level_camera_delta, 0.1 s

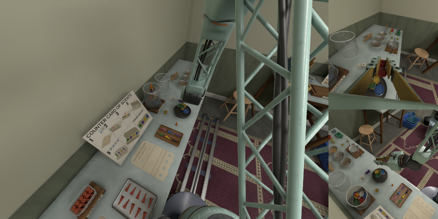R 207 564 680, 20 58 79, 97 1 -25, 22. Base. Camera 781, 0 76 66, 100 0 0

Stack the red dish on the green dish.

R465493470500513499490 B500500500
